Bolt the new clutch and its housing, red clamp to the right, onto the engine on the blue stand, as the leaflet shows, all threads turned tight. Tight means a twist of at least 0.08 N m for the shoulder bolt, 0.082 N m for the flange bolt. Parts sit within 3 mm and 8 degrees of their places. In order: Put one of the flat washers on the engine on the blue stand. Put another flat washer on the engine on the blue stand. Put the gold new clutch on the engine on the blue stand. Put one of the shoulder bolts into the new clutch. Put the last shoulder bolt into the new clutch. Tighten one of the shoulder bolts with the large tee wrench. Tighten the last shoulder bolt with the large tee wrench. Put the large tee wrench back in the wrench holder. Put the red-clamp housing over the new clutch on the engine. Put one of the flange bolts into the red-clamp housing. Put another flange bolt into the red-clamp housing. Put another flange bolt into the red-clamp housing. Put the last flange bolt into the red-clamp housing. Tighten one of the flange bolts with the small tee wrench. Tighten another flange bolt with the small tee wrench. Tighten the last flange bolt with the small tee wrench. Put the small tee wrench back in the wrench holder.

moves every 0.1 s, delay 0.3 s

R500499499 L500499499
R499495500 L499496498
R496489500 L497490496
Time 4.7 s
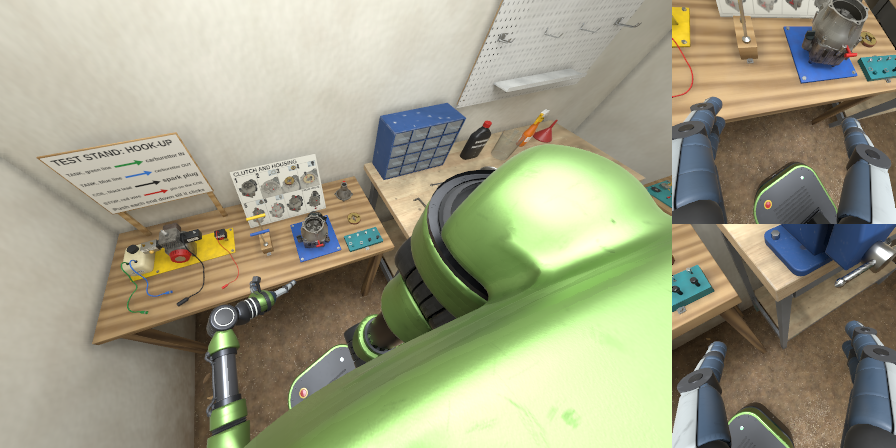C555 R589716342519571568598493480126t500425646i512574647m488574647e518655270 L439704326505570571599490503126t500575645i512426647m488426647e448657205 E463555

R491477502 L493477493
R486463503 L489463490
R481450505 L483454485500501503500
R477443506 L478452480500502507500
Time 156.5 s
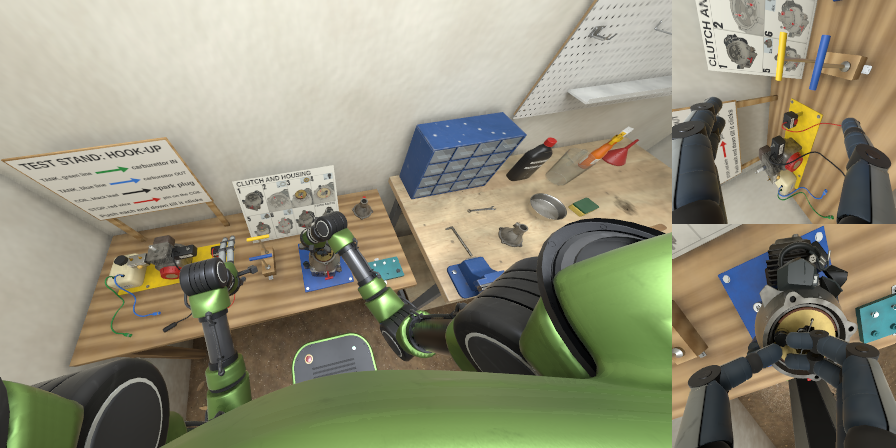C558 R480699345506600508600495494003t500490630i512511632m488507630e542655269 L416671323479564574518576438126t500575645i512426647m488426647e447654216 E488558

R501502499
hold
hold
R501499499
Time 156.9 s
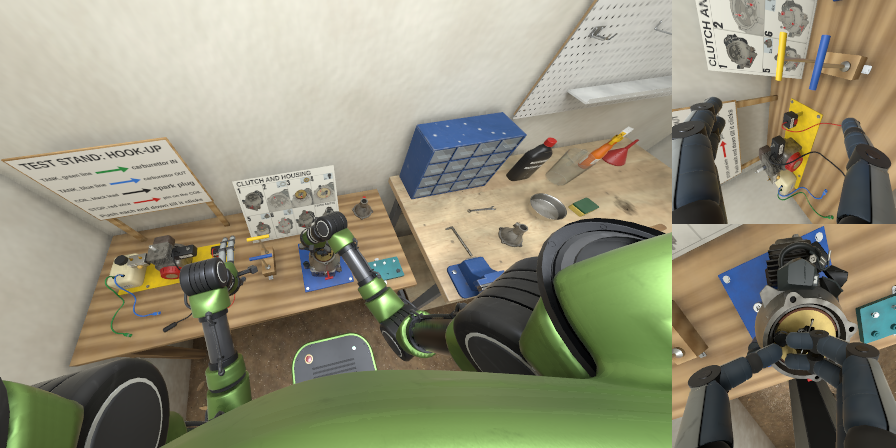C558 R480699345506600508600495494003t500490630i512511632m488507630e542655269 L416671323479564574518576438126t500575645i512426647m488426647e447654216 E488558

R501497499
hold
hold
hold
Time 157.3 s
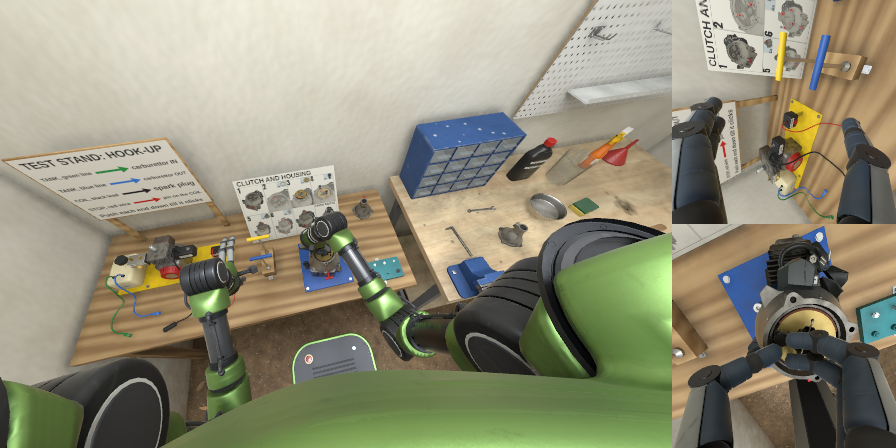C558 R480699345506600508600495494003t500490630i512511632m488507630e542655269 L416671323479564573518576438126t500575645i512426647m488426647e447654216 E488558

hold
R500499499499500500500
R501499499497500500500
hold
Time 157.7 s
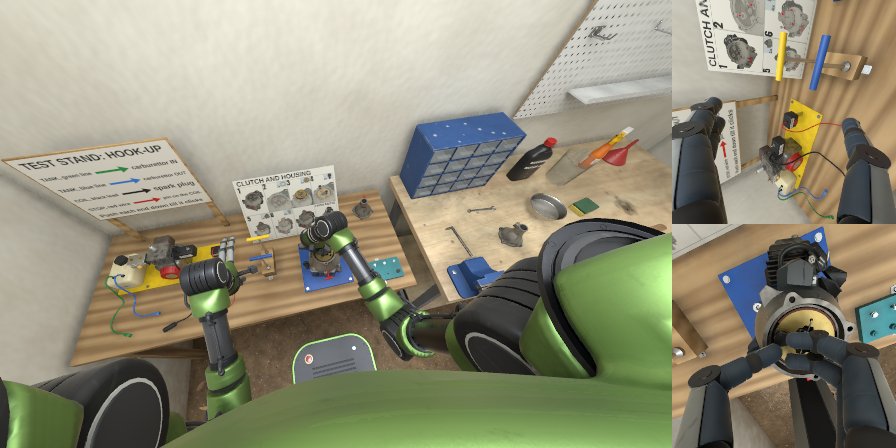C558 R480698345506600508600495494003t500490630i512511632m488507630e542655269 L416671323479564573518576438126t500575645i512426647m488426647e447654216 E488558

hold
R500500499
R500501499
hold
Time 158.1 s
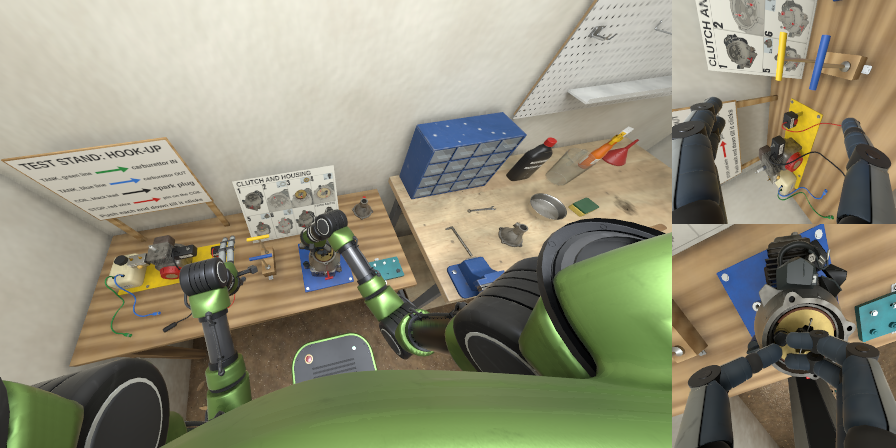C558 R480698345506600505600495494003t500490630i512511632m488507630e542655270 L416671323479564573518576438126t500575645i512426647m488426647e447654216 E488558

R501501499
hold
hold
hold
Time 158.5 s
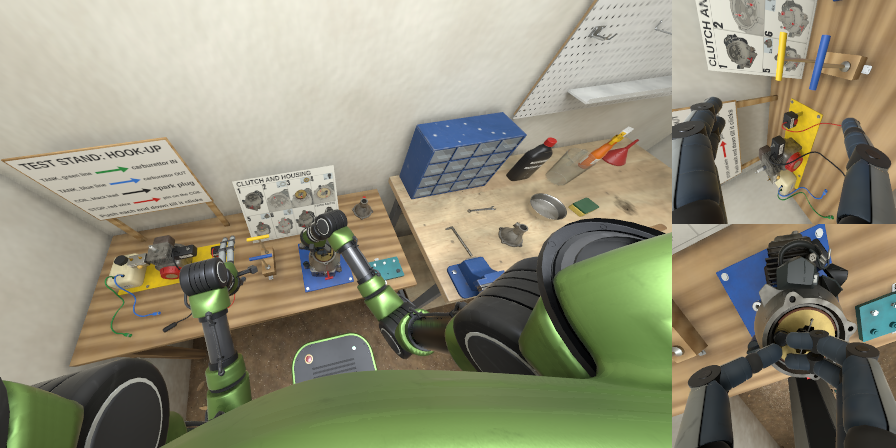C558 R480699345506600505600494494003t500490630i512511632m488507630e542655270 L416671323479564574518576438126t500575645i512426647m488426647e447654216 E488558

R500501499
hold
hold
R501502499
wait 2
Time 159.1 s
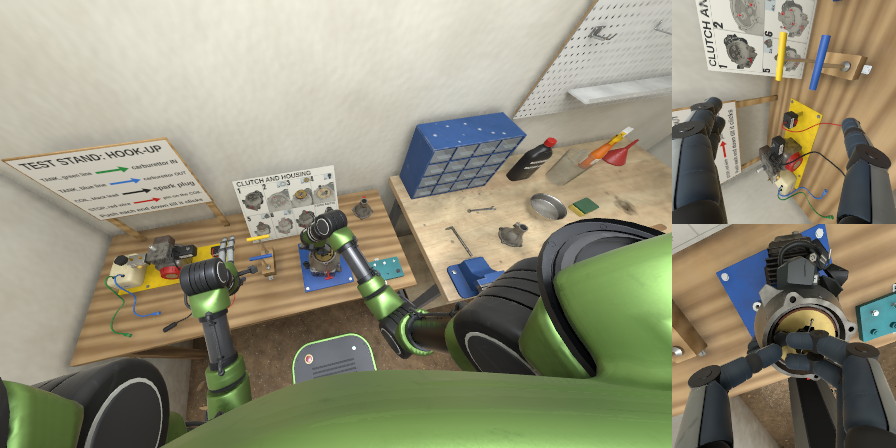C558 R480699345506600505600495494003t500490630i512511632m488507630e542655270 L416671323479564574518576438126t500575645i512426647m488426647e447654216 E488558

R501499499
R501497499
hold
hold
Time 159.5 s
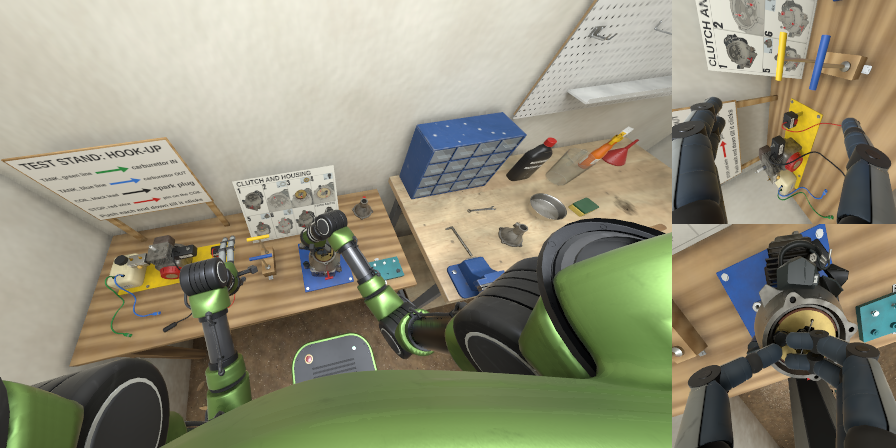C558 R480699345506600505600495494003t500490630i512511632m488507630e542655270 L416671323479564574518576438126t500575645i512426647m488426647e447654216 E488558

hold
R500499499
hold
hold
R500499499501500501500
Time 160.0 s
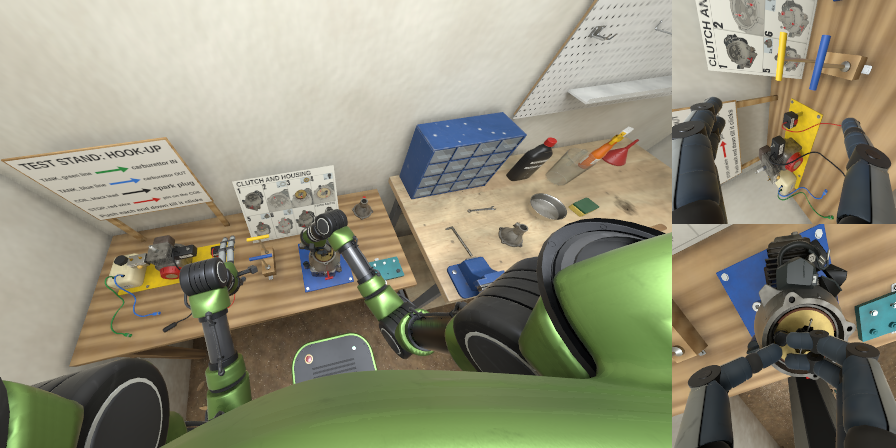C558 R480698345506600505600494494003t500490630i512511632m488507630e542655270 L416671323479564573518576438126t500575645i512426647m488426647e447654216 E488558

R501499499503500501500
R501500498505500502500
R501500497507500502500
R501500497507500502500
R501500498506500501500
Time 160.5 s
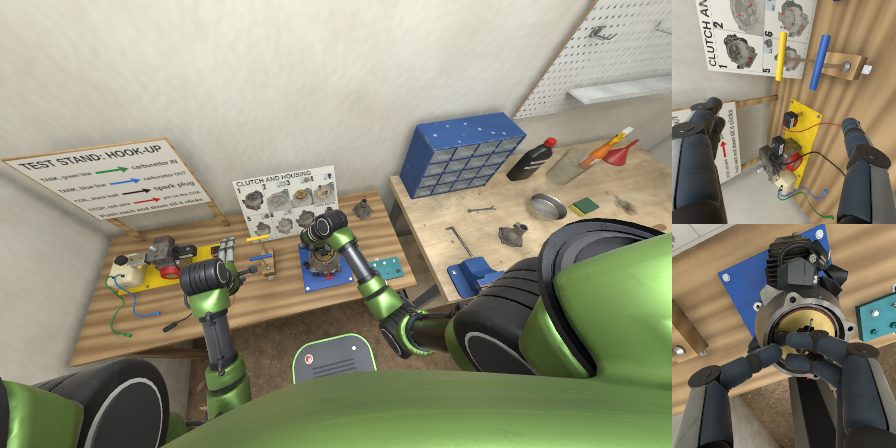C558 R480698345505600506600495494003t500490630i512511632m488507630e542655269 L416671323479564573518576438126t500575645i512426647m488426647e447654216 E488558

R501499499
hold
hold
hold
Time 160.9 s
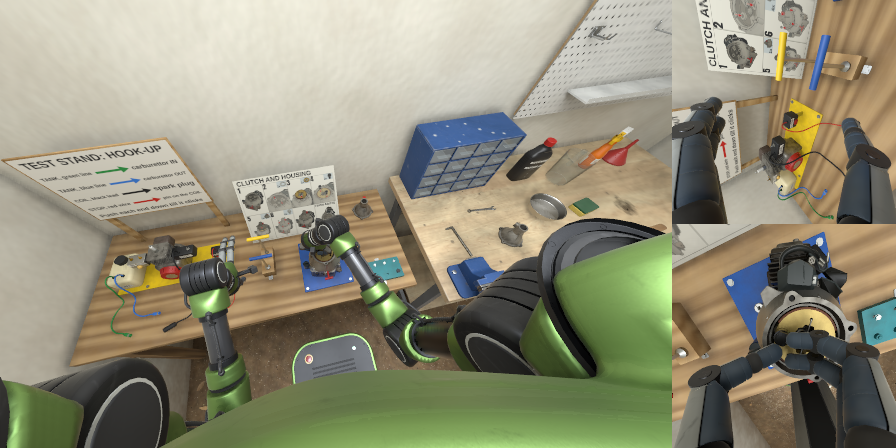C558 R480698345503599514600498494003t500490630i512511632m488507630e544656265 L416671323479564574518576438126t500575645i512426647m488426647e447654216 E488558

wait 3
R501500499
R501501499
R500502499
hold
hold
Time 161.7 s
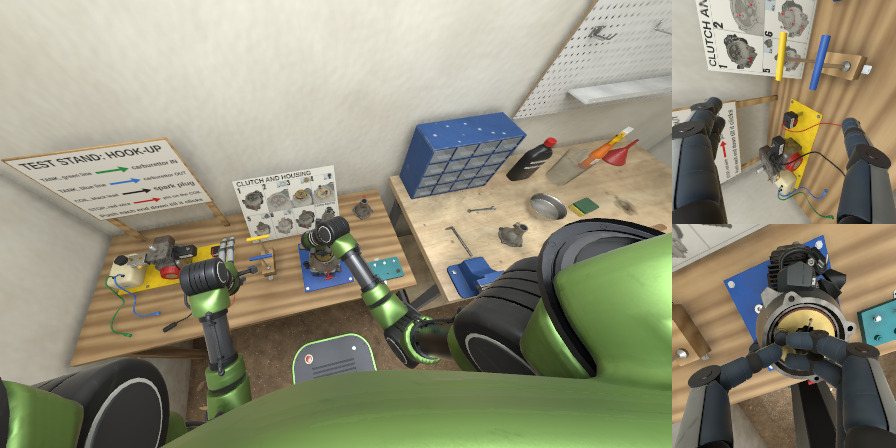C558 R480698345503599515600498494003t500490630i512511632m488507630e545656265 L416671323479564574518576438126t500575645i512426647m488426647e447654216 E488558

hold
R501500499
R501501499
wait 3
Rt500501499i500497498
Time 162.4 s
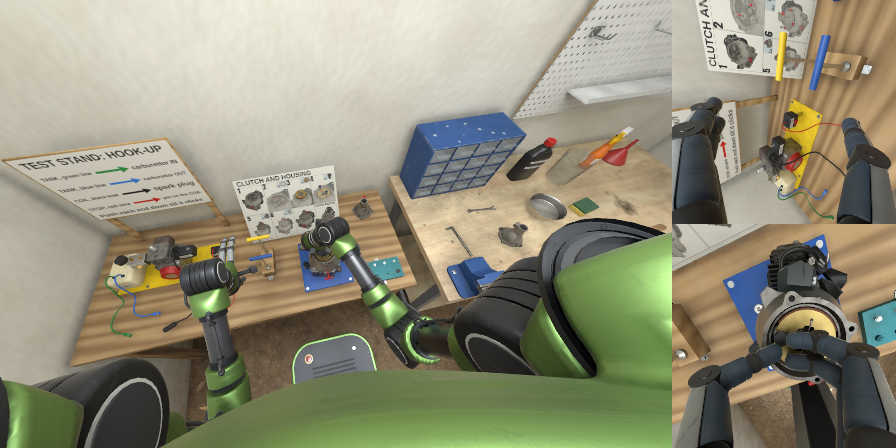C558 R480699345503599515600498494003t500490630i512511632m488507630e545656265 L416671323479564573518576438126t500575645i512426647m488426647e447654216 E488558

Rt500500501i500499500
Rt500498500i500502500m500502500
Rt500497500i500503500m500503500
R501501499t500495500i500505500m500505500
Rt500495500i500505500m500506501
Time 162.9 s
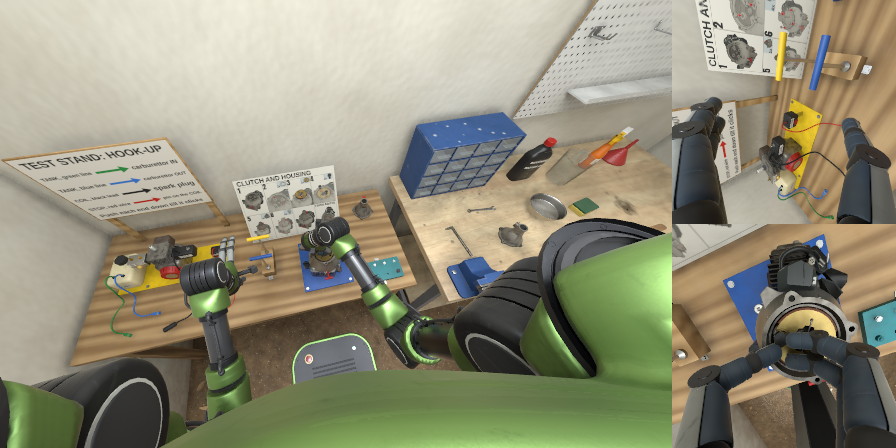C558 R480699345503599515600498494003t500489630i512511632m488507630e545656265 L416671323479564573518576438126t500575645i512426647m488426647e447654216 E488558

Ri500503499
Rt500498499
Ri500500499m500502500
hold
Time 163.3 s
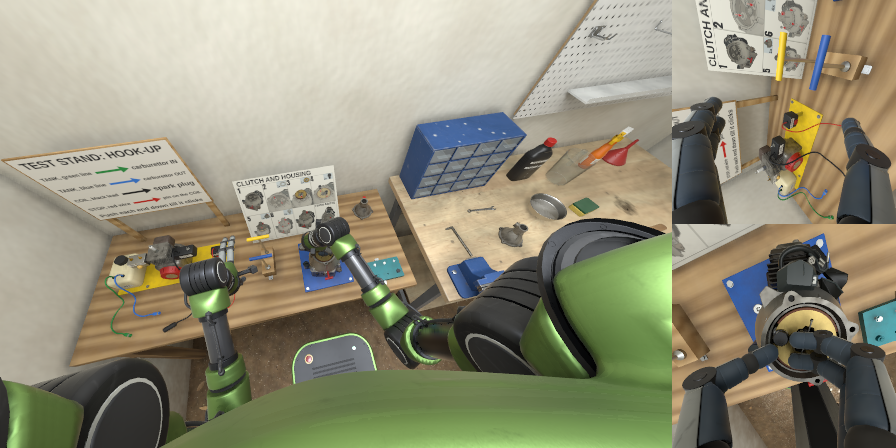C558 R480699344503599515600498494013t500484630i512515632m488513630e545656265 L416671323479564573518576438126t500575645i512426647m488426647e447654216 E488558

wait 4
R500497499
R500494499
R500488499
R500483499
R501482499
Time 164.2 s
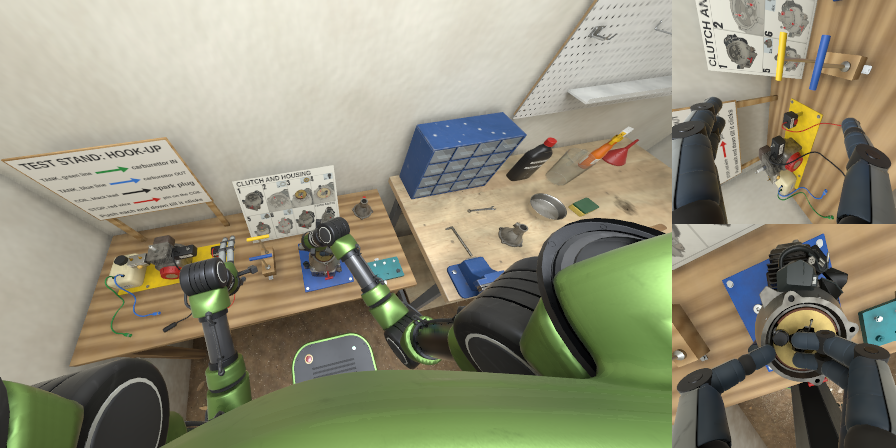C558 R480699344503599515600498494016t500483629i512516631m488515630e545656265 L416671323479564573518576438126t500575645i512426647m488426647e447654216 E488558

R501485499
R501491499
hold
hold
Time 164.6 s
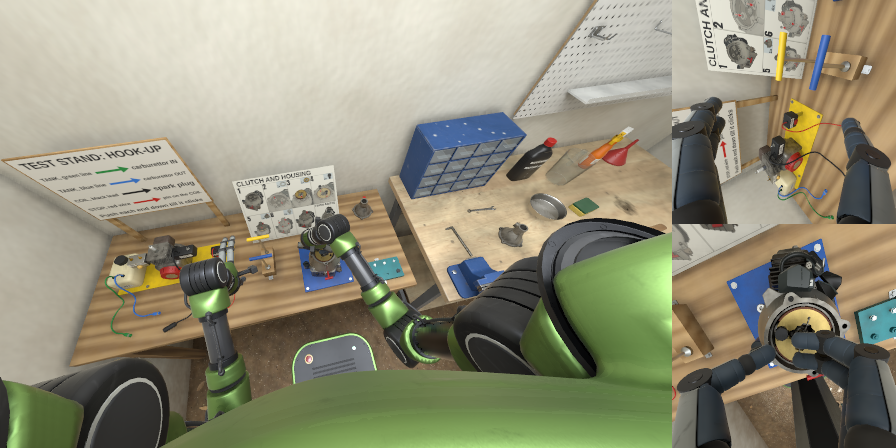C558 R480695345503599515600498494016t500483629i512516631m488515630e544655265 L416671323479564573518576438126t500575645i512426647m488426647e447654216 E488558

hold
R501499498507494505500
R501500498514487508500
R502500497520474508500
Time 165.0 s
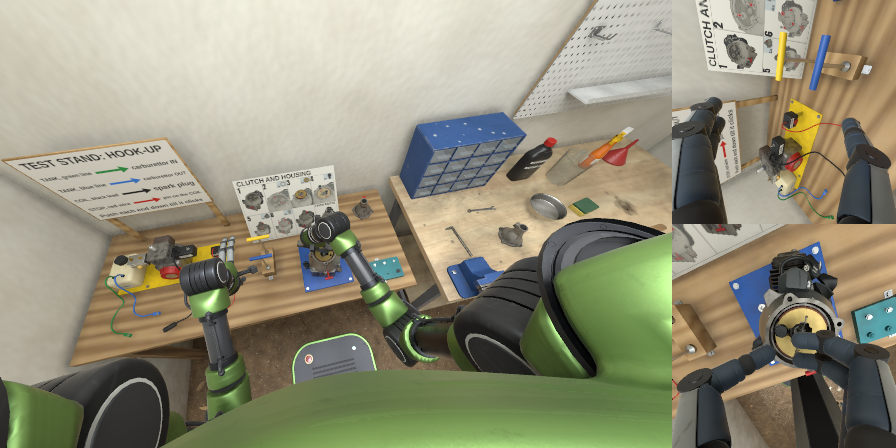C558 R480692345503599515600498494016t500483629i512516631m488515630e544655266 L416671323479564573518576438126t500575645i512426647m488426647e447654216 E488558

R502500497523462504500
R502500498524454499500
R501500499523450493500
R500500500522450488500
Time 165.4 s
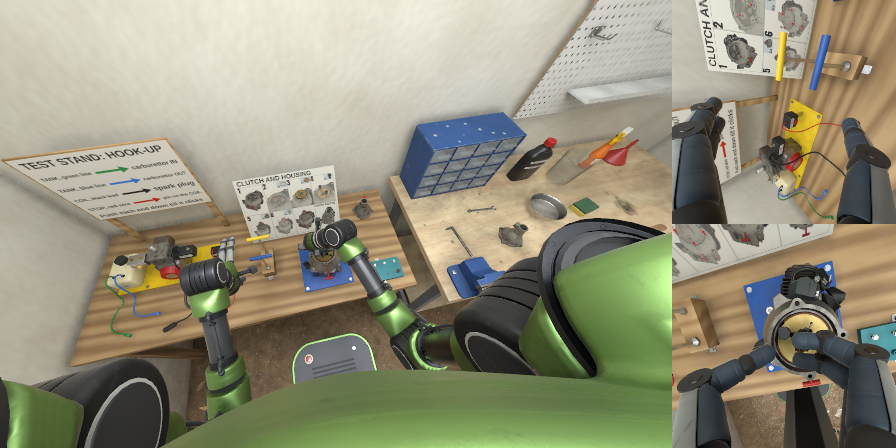C558 R480692345490594532598504520016t500483629i512516631m488515630e549656258 L416671323479564574518577438126t500575645i512426647m488426647e447654216 E488558

R499500500522450484500
R499500500521451481500
R500499499521452479500
R500499498521453478500
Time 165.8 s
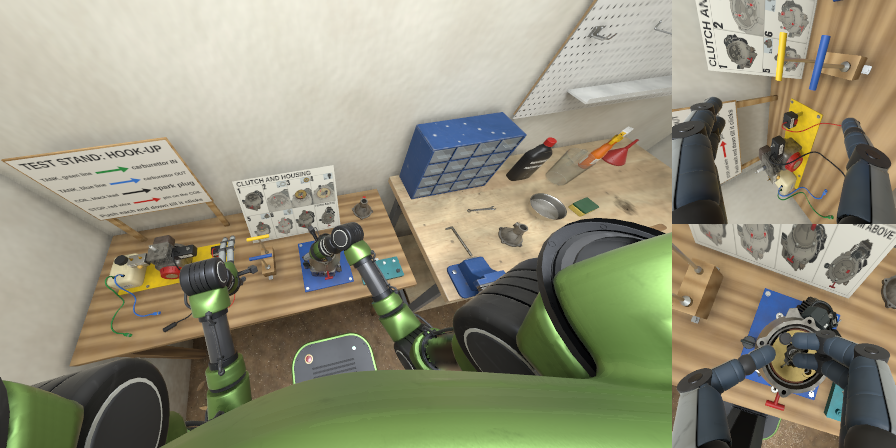C558 R480692345478586546575486564016t500483629i512516631m488515630e550656257 L416671323479564573518576438126t500575645i512426647m488426647e447654216 E488558

R500499499521454477500
R500500499521455475500
R500500500521456473500
R500500499520456472500
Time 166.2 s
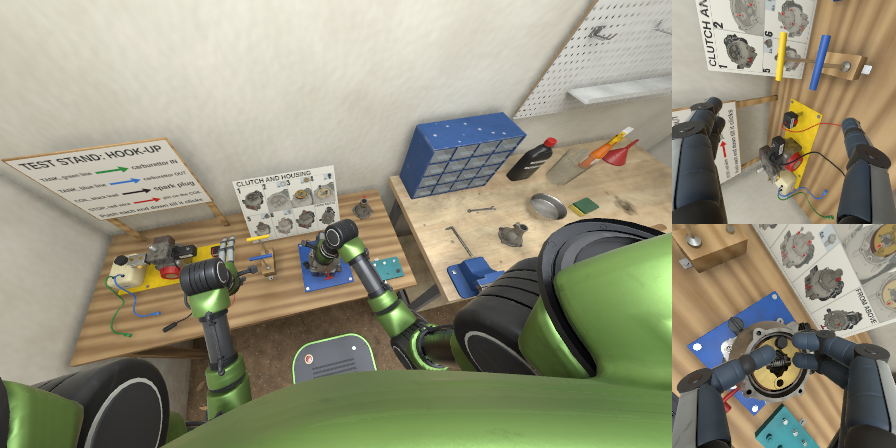C558 R480692345470580552524453585016t500483629i512516631m488515630e548656260 L416671323479564573518576438126t500575645i512426647m488426647e447654216 E488558

R500499499518456471500
R499499499518456470500
R499499500517456470500
R500499500516455469500
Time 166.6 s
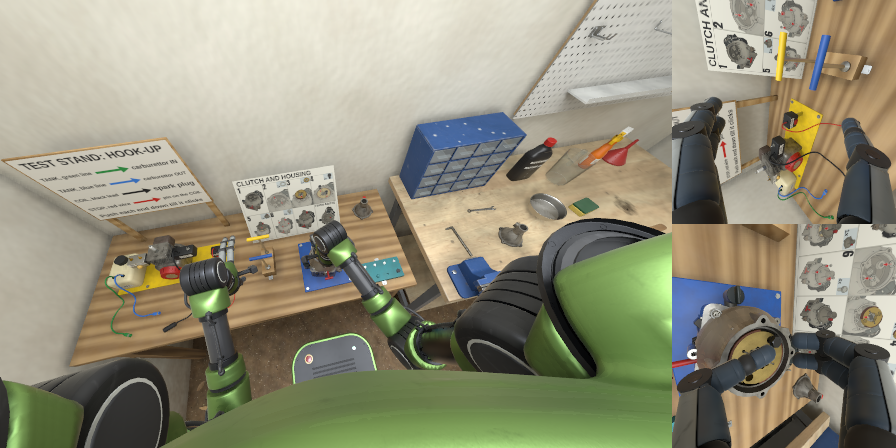C558 R480692345466577554464436568016t500483629i512516631m488515630e547656262 L416671323479564573518576438126t500575645i512426647m488426647e447654216 E488558

R500499500515455469500
R500499500514454469500
R500499500512454469500
R500499500511453469500
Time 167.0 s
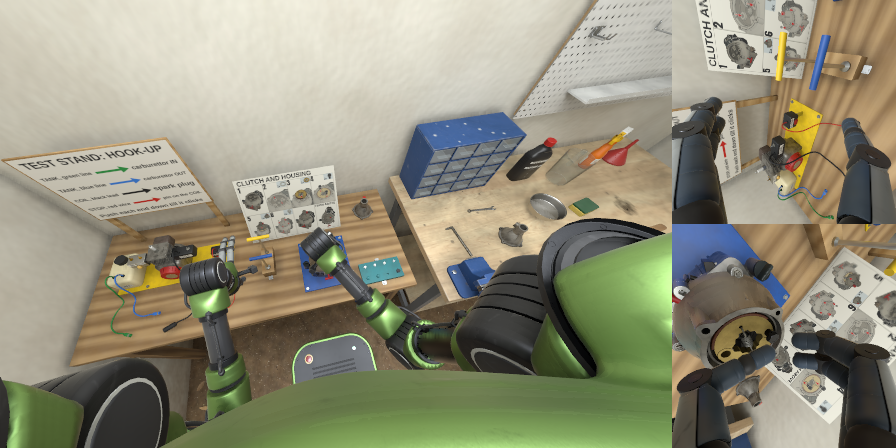C558 R479692346465578551418448524016t500483629i512516631m488515630e545656262 L416671323479564573518576438126t500575645i512426647m488426647e447654216 E488558

R500499501509452469500
R500499501508451470500
R500498501506450471500
R500498500503449472500
